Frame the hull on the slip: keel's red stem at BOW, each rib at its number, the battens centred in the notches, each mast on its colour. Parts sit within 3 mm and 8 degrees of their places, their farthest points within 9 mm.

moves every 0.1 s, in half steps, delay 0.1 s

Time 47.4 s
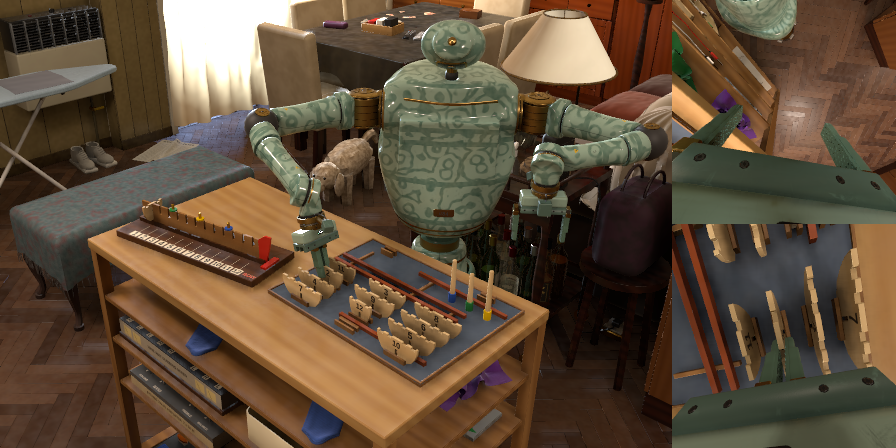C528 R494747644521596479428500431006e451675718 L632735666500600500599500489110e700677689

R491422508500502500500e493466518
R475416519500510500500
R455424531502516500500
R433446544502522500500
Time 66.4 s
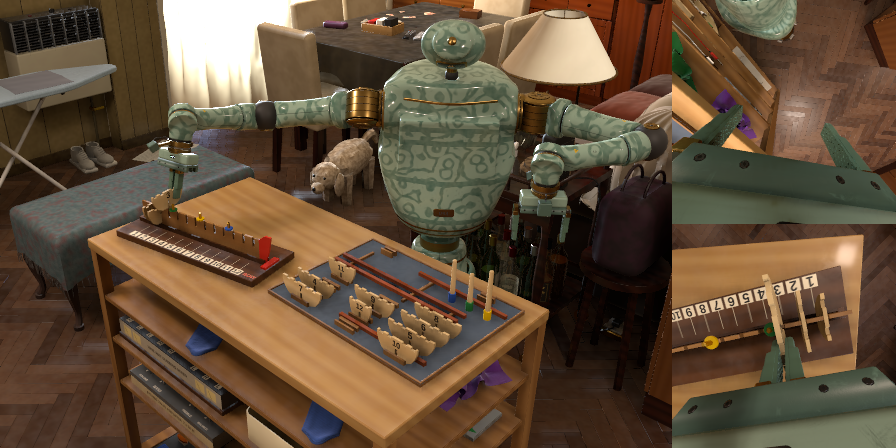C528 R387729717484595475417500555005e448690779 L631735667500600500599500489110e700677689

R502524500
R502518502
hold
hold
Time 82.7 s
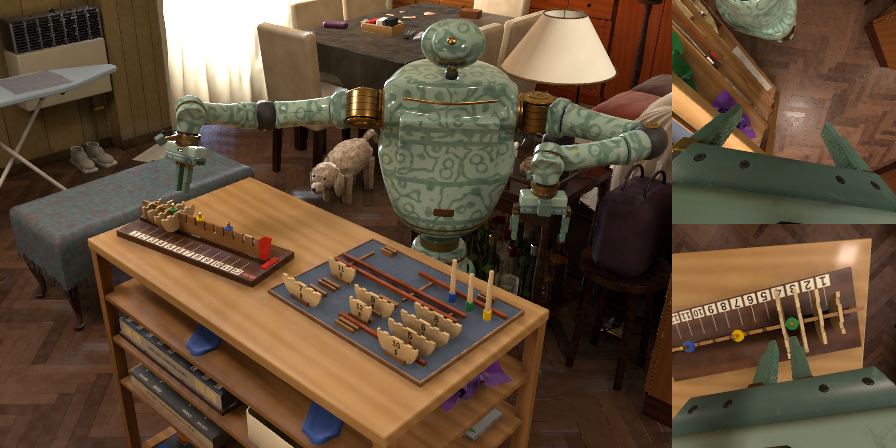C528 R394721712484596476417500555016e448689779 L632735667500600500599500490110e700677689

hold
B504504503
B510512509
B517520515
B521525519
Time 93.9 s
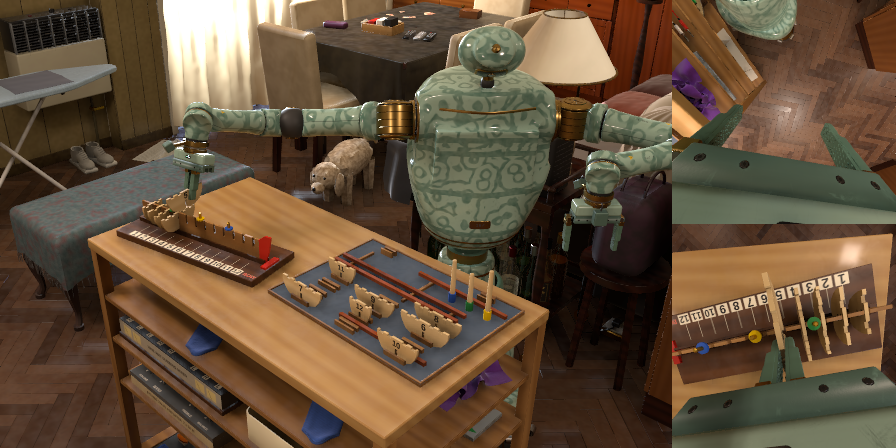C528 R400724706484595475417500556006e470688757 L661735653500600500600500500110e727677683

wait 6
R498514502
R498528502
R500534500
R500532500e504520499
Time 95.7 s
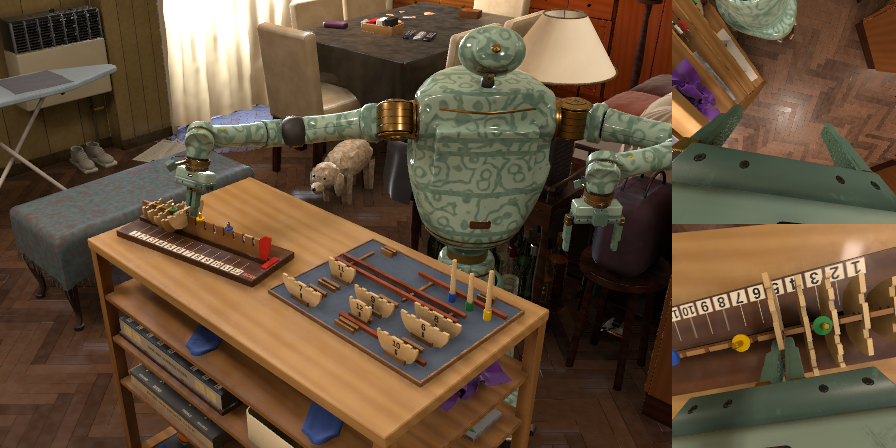C528 R400737706484595475417500555006e471694756 L661735653500600500600500500110e727677683

R498508502
R498514502
R500520502
R500522502
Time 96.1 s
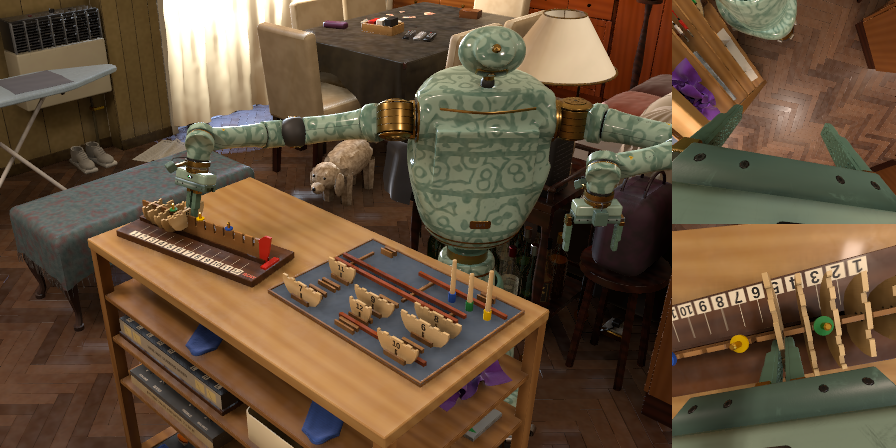C528 R400738706484595475417500555006e471694756 L661735653500600500600500500110e727677683

R500520502
R500518502
hold
hold
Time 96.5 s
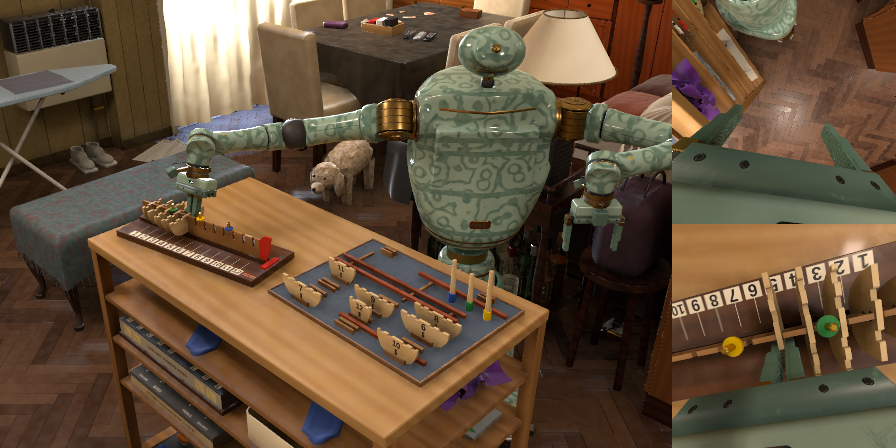C528 R400742706483595475417500556006e471696756 L661735653500600500600500500110e727677683

hold
hold
hold
R498506502502500498511
R498504502
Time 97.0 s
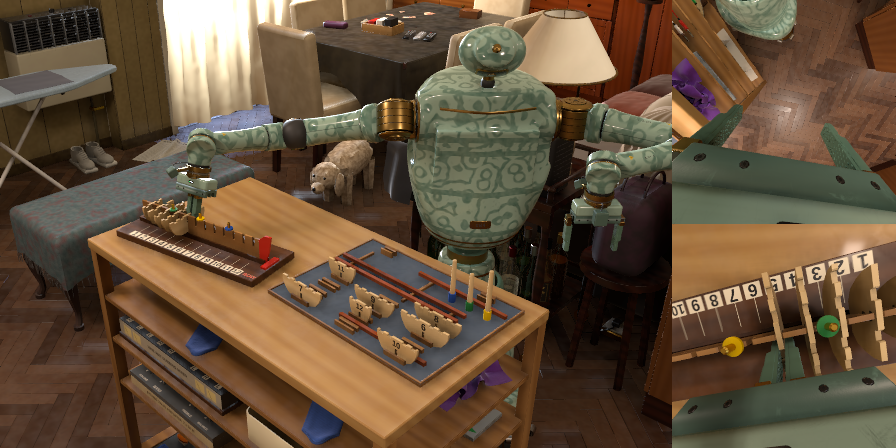C528 R400742706483595475417500556008e472696757 L661736653500600500600500500110e727677683

hold
R502496500
hold
hold
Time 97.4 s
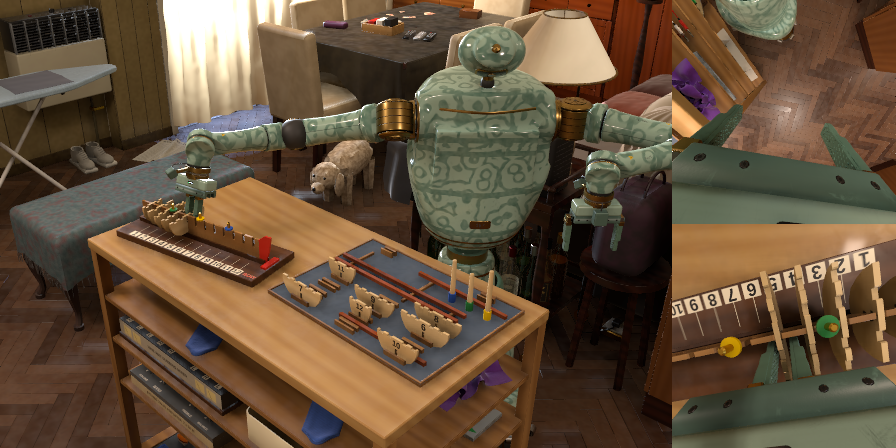C528 R400742706484596475417500556017e471696756 L661735653500600500600500500110e727677683

hold
R500482502
R502460500
R507438495500498500500e496478503
R516424487500496500500e496476503
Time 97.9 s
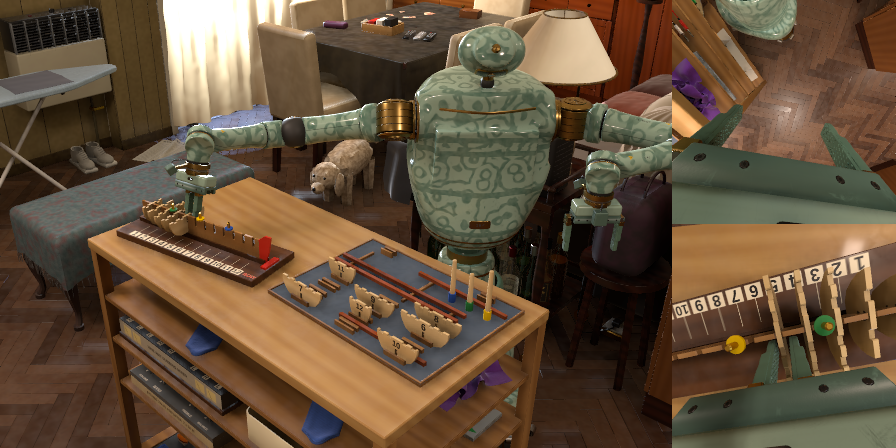C528 R400738706484596475417500556017e471694757 L661735653500600500600500500110e727677683

R539430470500490500500e497478507
R564448451500482500500e500488508
R578472438500480500500e503502507
R583494433500478500500
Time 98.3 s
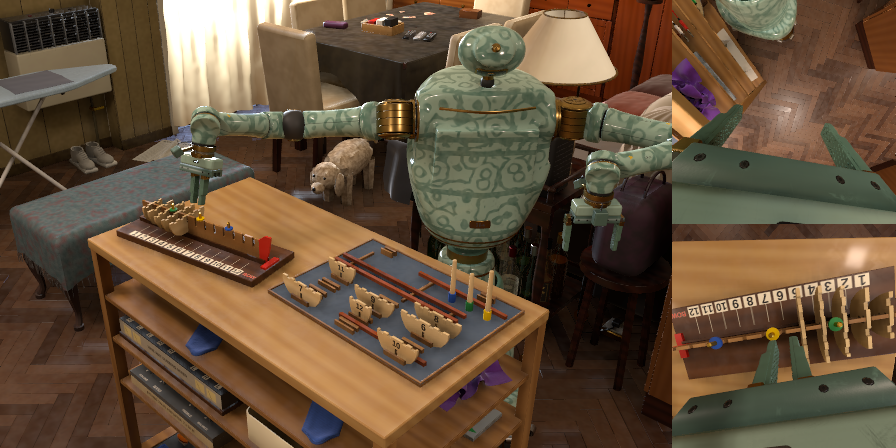C528 R408724699486596474413500549017e471690758 L661735653500600500600500500110e727677683

R585502433500476500500
R587502432500476498500
R589504432500476498500e494508481
R588504430500478498500e493510477
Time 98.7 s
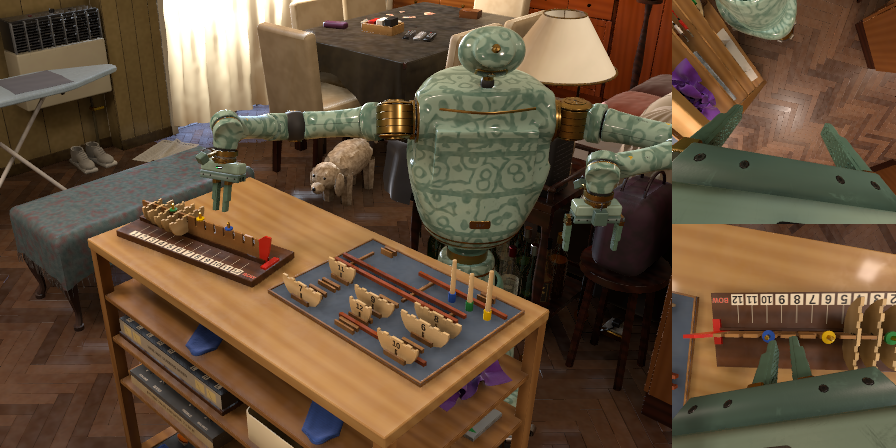C528 R427723684490596473406499533017e471690758 L661735653500600500600500500110e727677683

R586504430498478498500e491502473
R586504430498476498503e490500467
R587504432500476498500e487492462
R587502432500476498500e485488456
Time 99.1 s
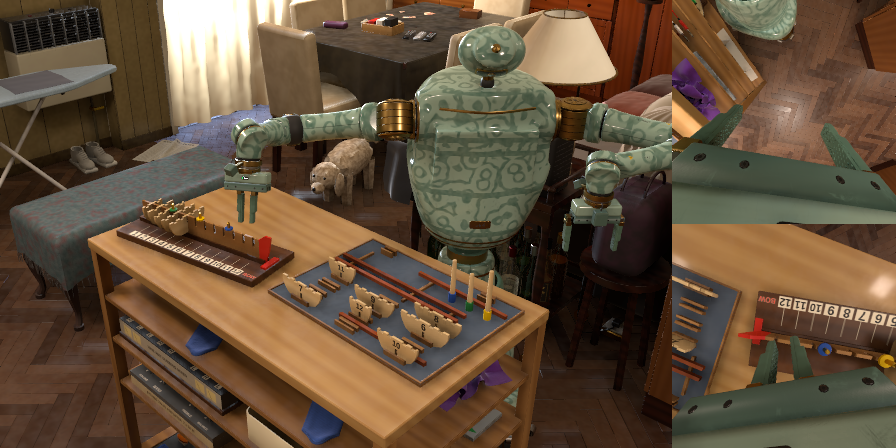C528 R446724669495596471401500517020e469691752 L661735653500600500600500500110e727676683

R587504432500476498500e486488448
R587502432498478500500
R587502432498478498500
R587502432500476498500
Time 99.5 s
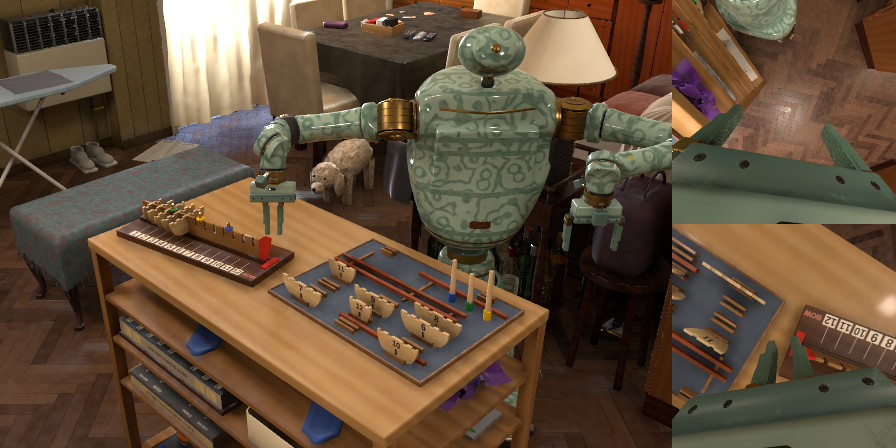C528 R465725654500596471400499499020e465687741 L661735653500600500600500500110e727676683

R587502432500476498500
R588502430498478498500
R586502430498478500500
R587502432498476500500
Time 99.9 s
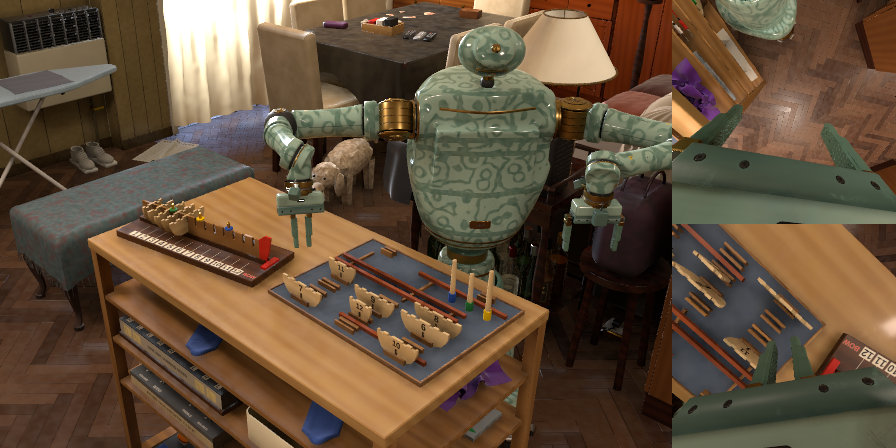C528 R483725639505596472402500482020e463677725 L661735653500600500600500500110e727677683

R587502434500476498500
R587502432500478498500
R589502432498478498500
R587502432498476498500
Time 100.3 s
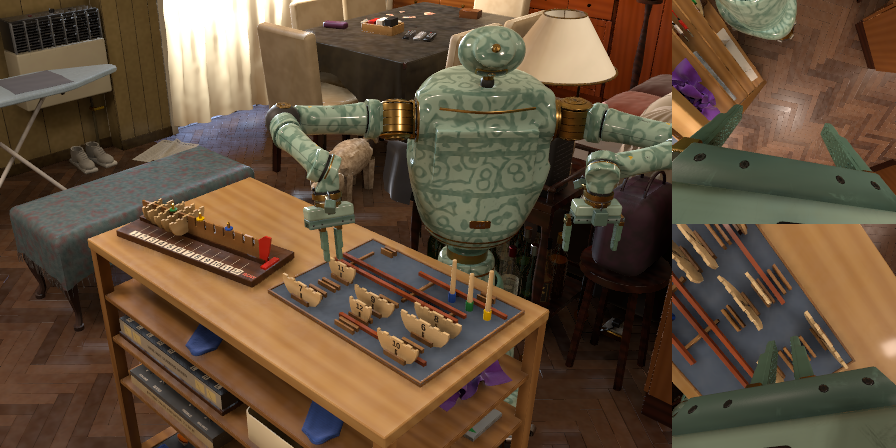C528 R502726624510596473406500465020e467667705 L661735653500600500600500500110e727677683

R587500432498476498500
R587500432498478498503
R585502433498478498500
R585502433498478500500
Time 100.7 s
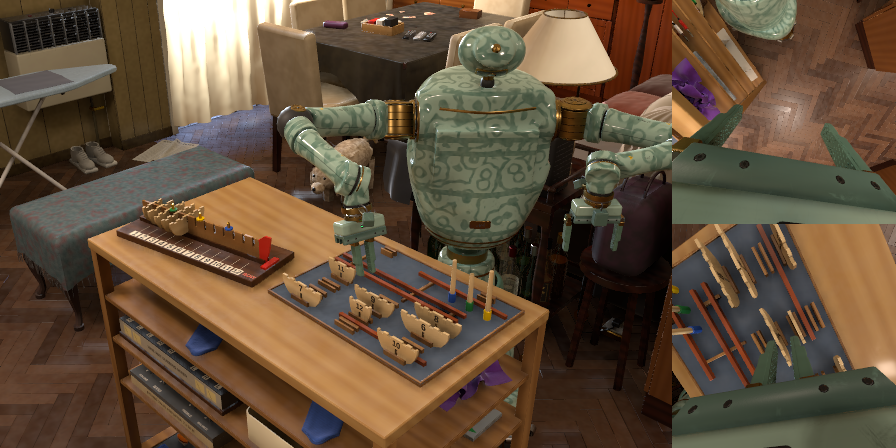C528 R521727610515596475414500449021e477663686 L661735653500600500600500500110e727677683

R585504433498478500500
R583508435498478498500
R567530446498482498500
R547550460498488500500
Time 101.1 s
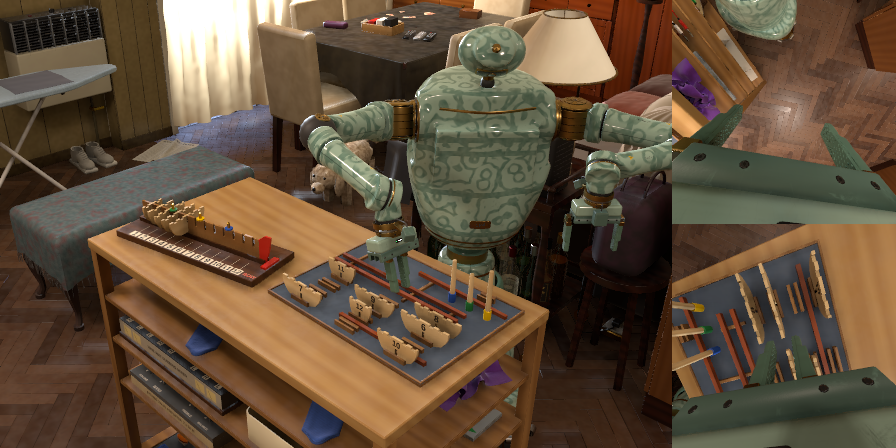C528 R540728595519596478424500435023e493663669 L661735653500600500600500500110e727677683

R524548477498494500500
R507536493
R500518498
hold
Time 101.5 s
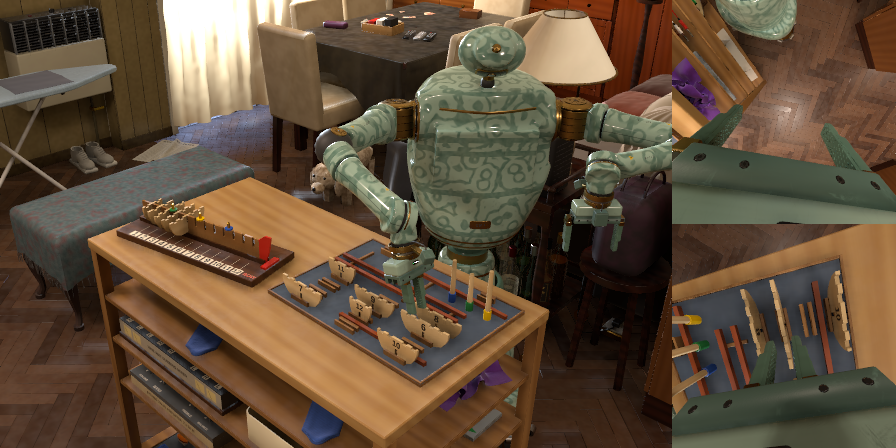C528 R547738590520596479428500431023e500669663 L661736653500600500600500500110e727677683

hold
hold
hold
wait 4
R500512502
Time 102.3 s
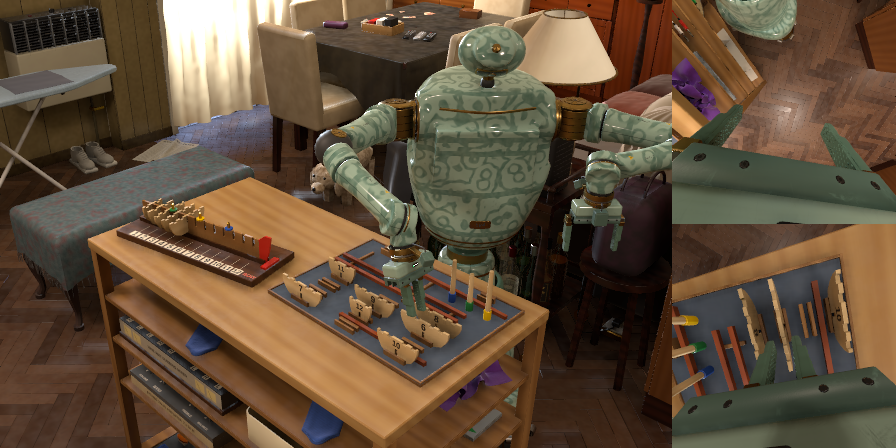C528 R546739589520596479428500431023e500670662 L661735653500600500600500500110e727677683

R500526502500498500496e504508497
R500534500e506512497
R500538500500500500494
R500536502
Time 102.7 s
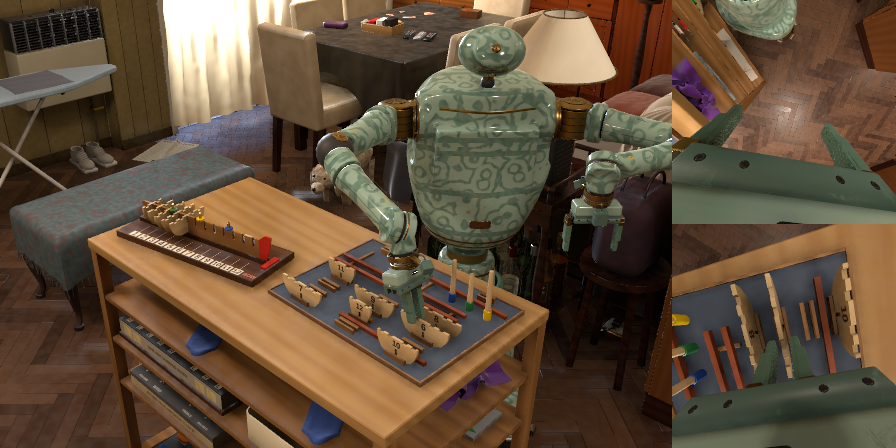C528 R546745589520596479428500431016e501671662 L661735653500600500600500500110e727676683

R500526502
R500514502
hold
hold
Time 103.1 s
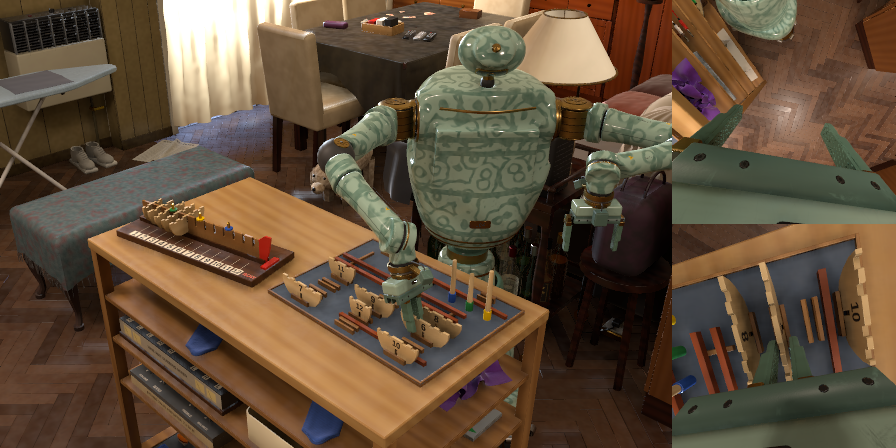C528 R546750589520596479428500431017e501675661 L661736653500600500600500500110e727676683

R500498502500500500483
hold
hold
hold
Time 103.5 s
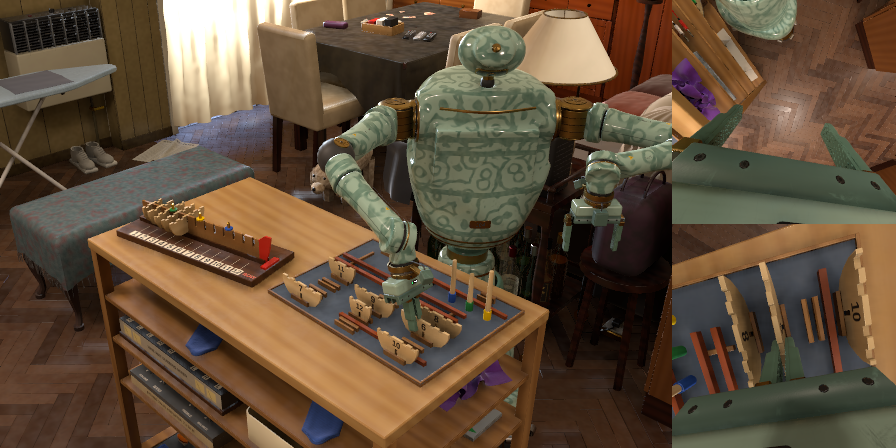C528 R546750590520596479428500431005e501675661 L661735653500600500600500500110e727676683

hold
hold
R500482500
R498460500
R495434505500502500500
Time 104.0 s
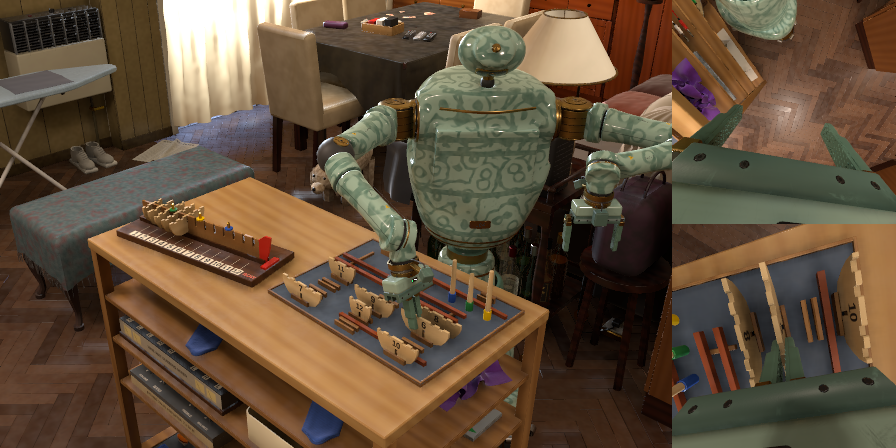C528 R546747589520596479428500431005e501674662 L661736653500600500600500500110e727676683

R486418513500504500500
R463422530500510500500
R442434548500516500500
R426458561502520500500
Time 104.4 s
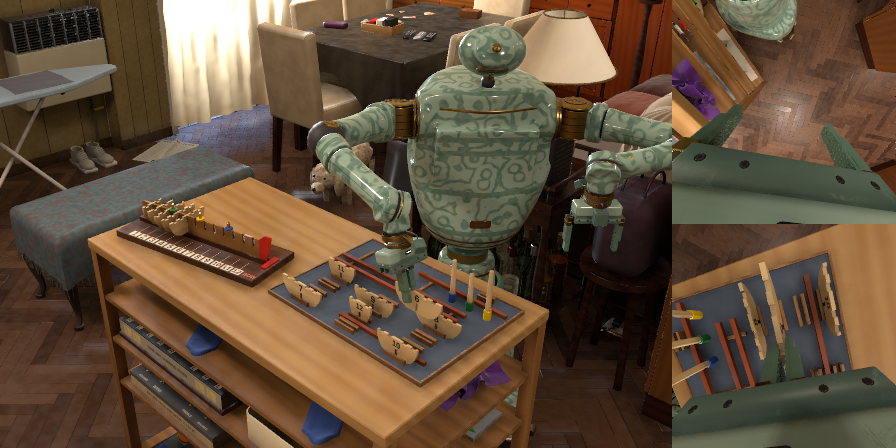C528 R541731594519595477424499435005e495665666 L661736653500600500600500500110e727676683

R417480567502522500500
R414492570502524500500
R414494572502524500500
R414492572500524500500
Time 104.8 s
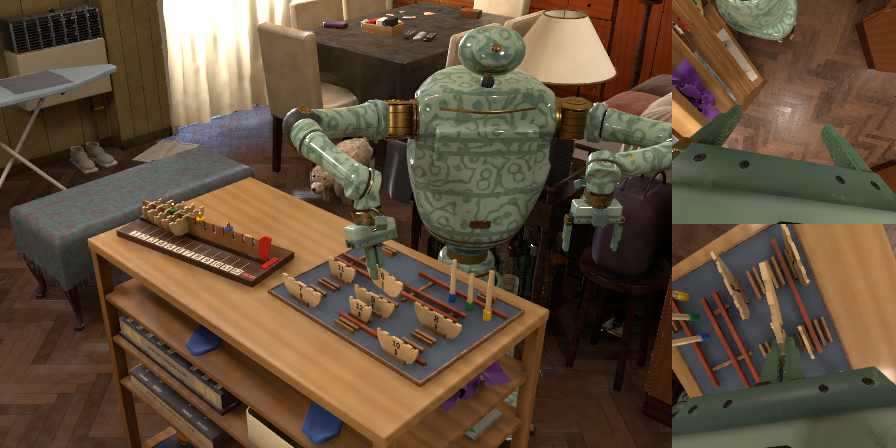C528 R523726609515595474414500449005e480663682 L661736653500600500600500500110e727676683

R414492570500524500500
R414492570502524500500
R414494570502524502500
R414494570502524502500
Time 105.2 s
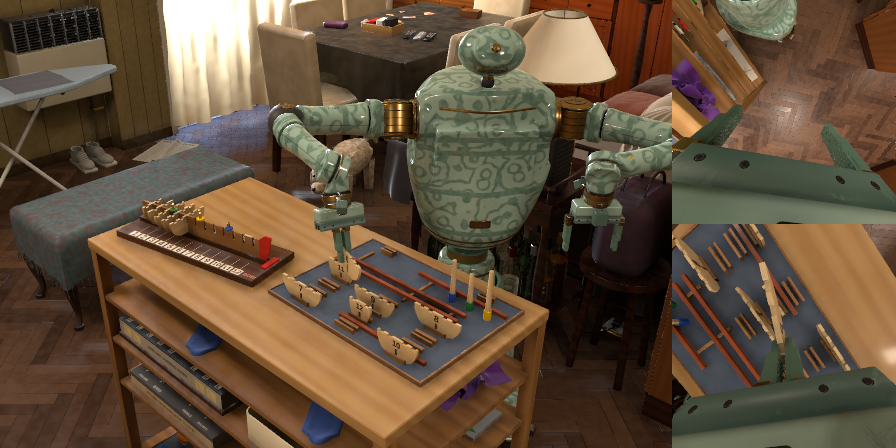C528 R504724624511595472406500465005e468667703 L661735653500600500600500500110e727676683

R412494572502526500500
R412494570500524500500
R412492570500524502500e496554586
R412492572502526502500
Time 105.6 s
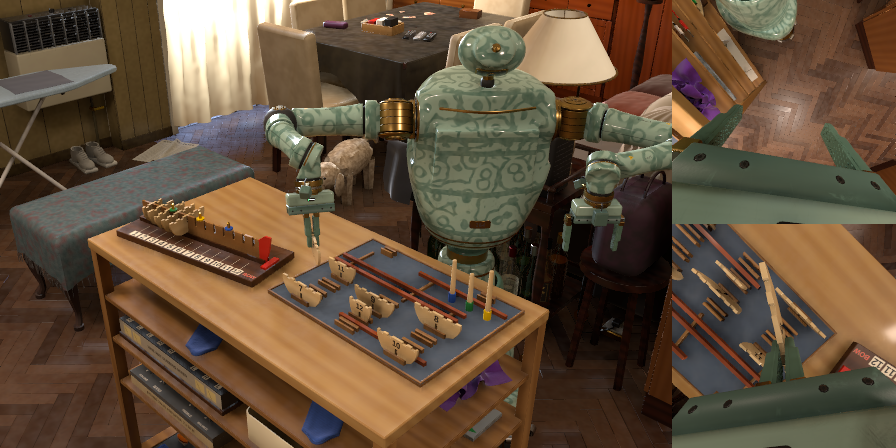C528 R485723639506595470401501483005e464676723 L661735653500600500600500500110e727676683

R412494572502526502500
R412494572502524502500
R412492572502524502500e513536559
R410492572502526502500e515530556
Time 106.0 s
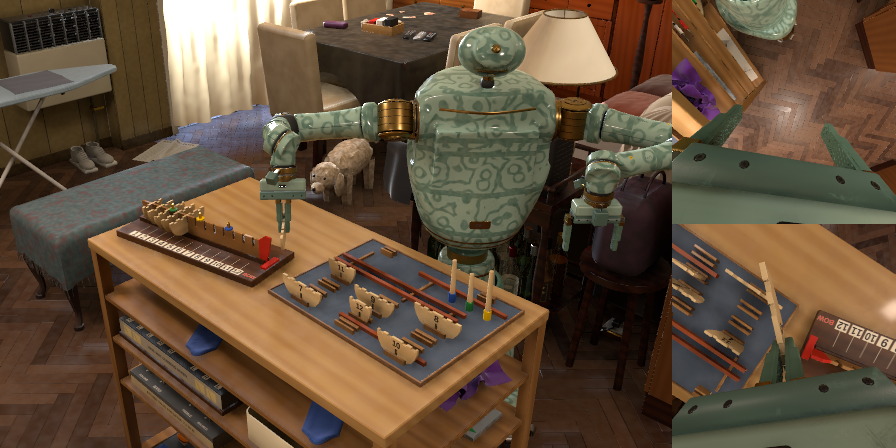C528 R467721655500595470400500501005e465686740 L661735653500600500600500500110e727677683

R412492570500524500500
R412492572500524500500
R411492574502526502500
R410492572502526502500e513504536
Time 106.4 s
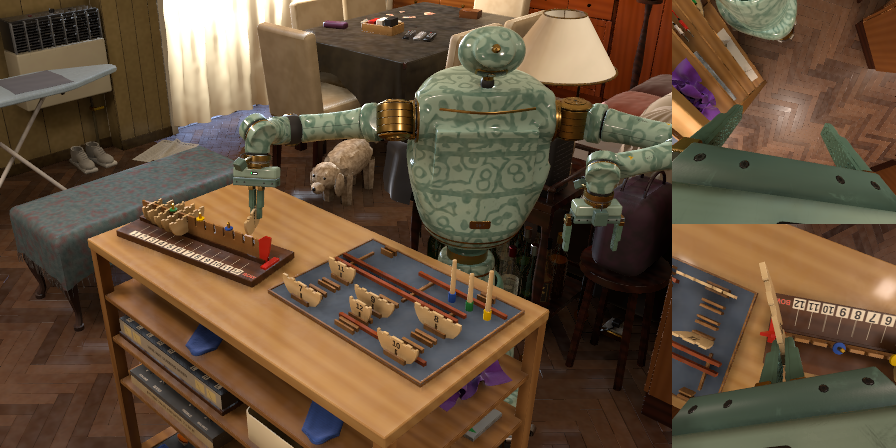C528 R448719670495595470402501520005e468691752 L661735653500600500600500500110e727677683

R412492572502524502500e512506528
R414492572500524502500
R412492572500524502500
R412492572502524502500
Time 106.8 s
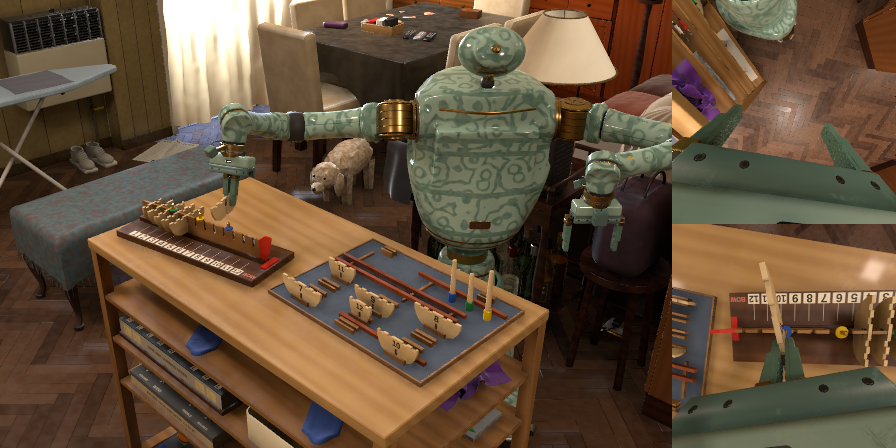C528 R429718686489595472407501538005e471691758 L661735653500600500600500500110e727677683

R414494570502524502500e501492504
R423508564500522502500
R437524553500518502500
R461532532
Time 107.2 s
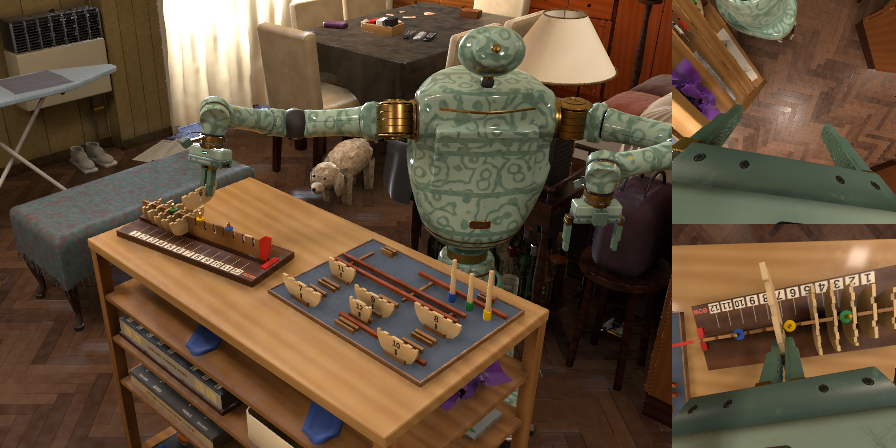C528 R412718700485595474415501552005e471689760 L661735653500600500600500500110e727677683

R484532513500504502500
R495520505
hold
R500498500
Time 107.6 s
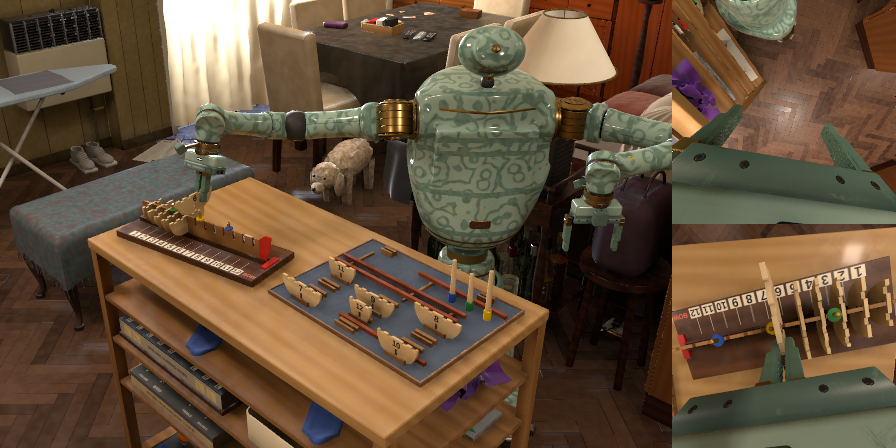C528 R408724703484595475417500555005e472691760 L661735653500600500600500500110e727677683

hold
hold
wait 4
R500514500
R500530502502500500500
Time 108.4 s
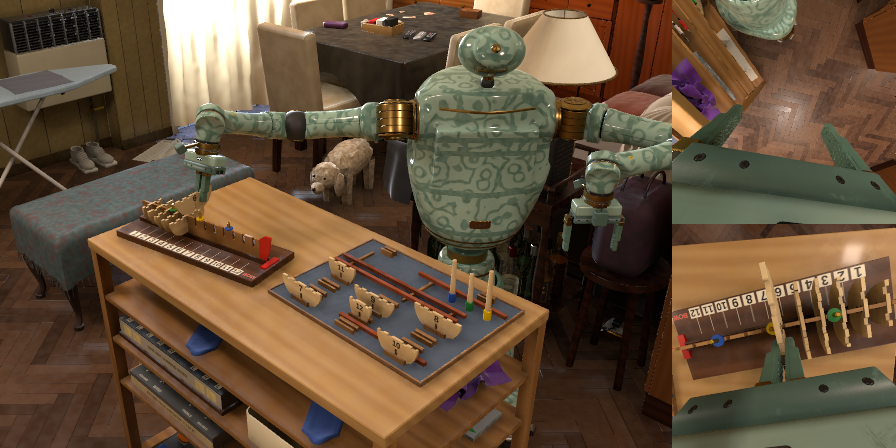C528 R408724703483595475417500555005e472691760 L661735653500600500600500500110e727677683

R500534502
R498530500e504518497
R500530502e504520497
R500530502e504520497
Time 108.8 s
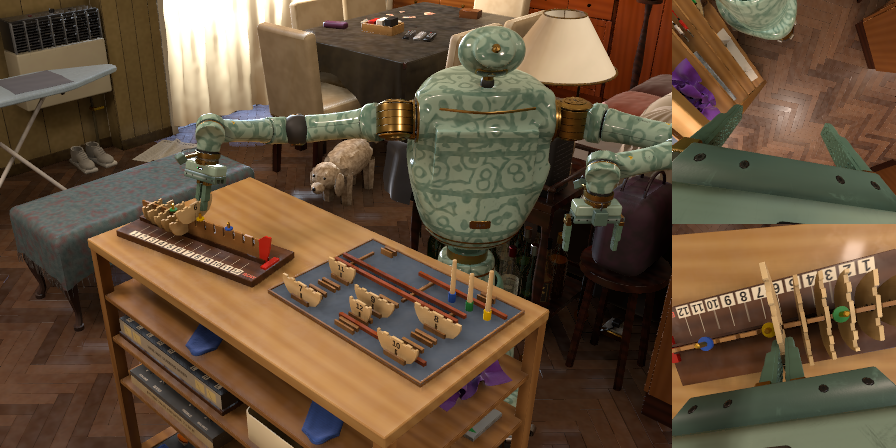C528 R408731703484596476417500555005e473694760 L661735653500600500600500500110e727677683

R500530502e502514498
R500530502
R500518502
R500508502
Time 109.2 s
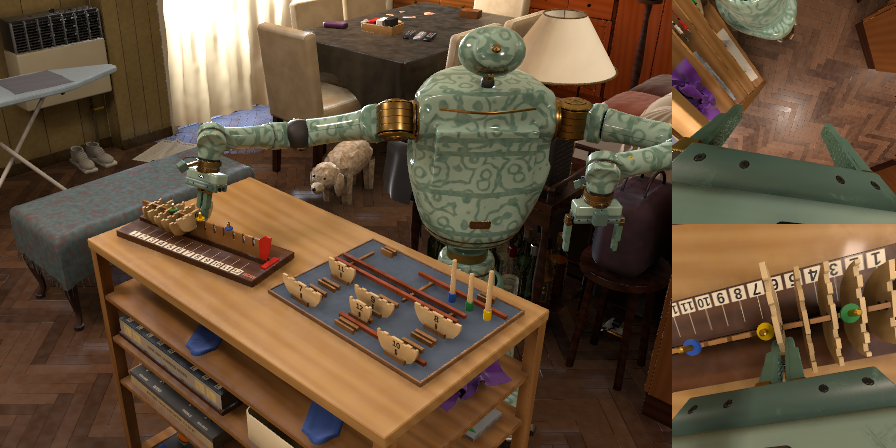C528 R408737703483595475416500555005e474697760 L661735653500600500600500500110e727677683

hold
hold
R500508502
R498516502
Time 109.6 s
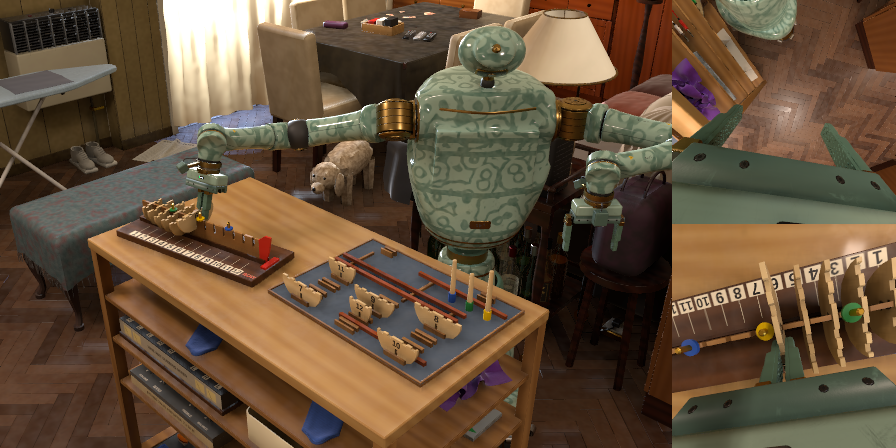C528 R408737703483595475417500555005e474698760 L661735653500600500600500500110e727677683

R498520502
R500522502
R500520502
R500518502
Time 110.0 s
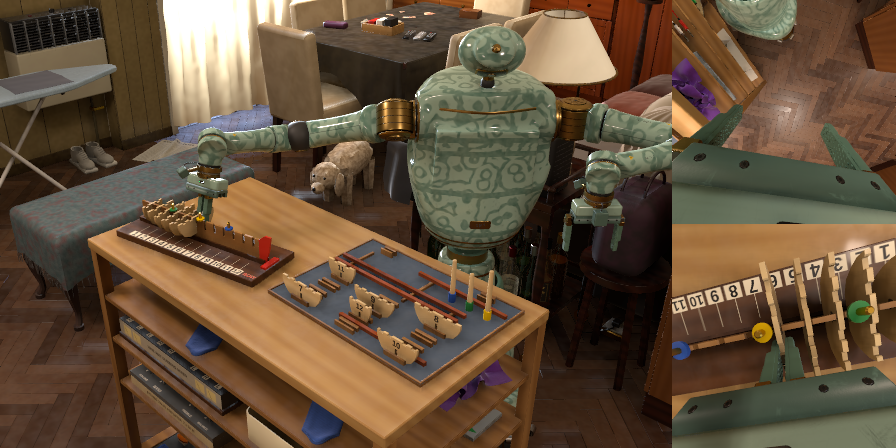C528 R408741703483595475417500555005e474699760 L661735653500600500600500500110e727677683

R500512502
hold
hold
hold
hold
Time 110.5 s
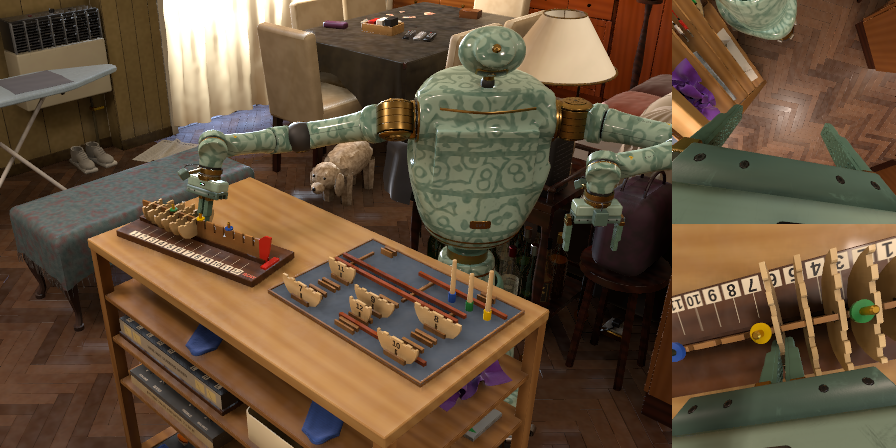C528 R408742703483595475417500555005e475700761 L661736653500600500600500500110e727677683

R498504500504500497511
hold
R500502502
hold
hold
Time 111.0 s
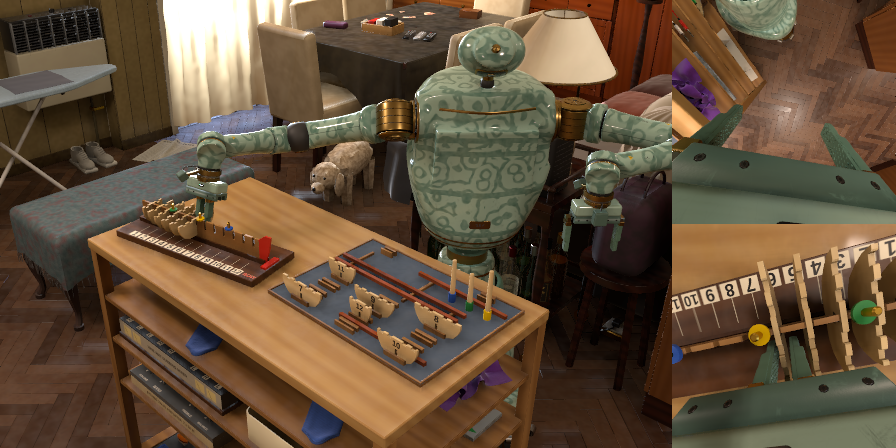C528 R408743703484596476417500555016e474699760 L661735653500600500600500500110e727677683

hold
hold
R500482500
R500462500
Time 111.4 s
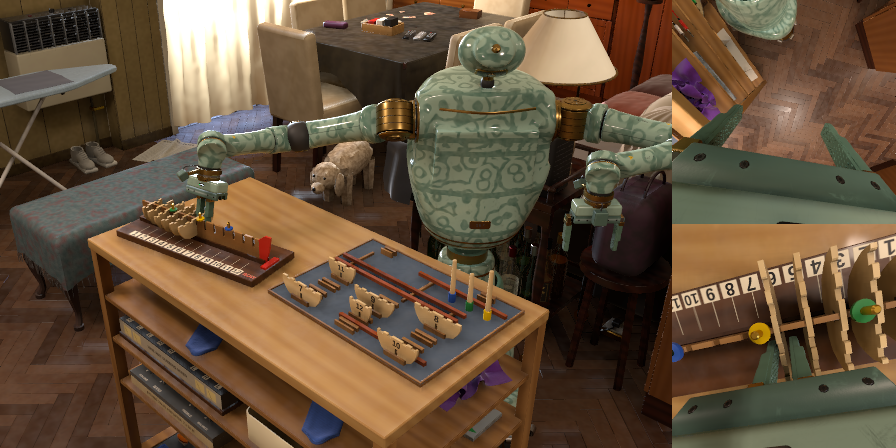C528 R408743703484596476417500555016e474699760 L661735653500600500600500500110e727677683

R505440495500498500500e494478499
R511426486498494500500e491474498
R530430466500482500500e491474494
R549448448500472500500
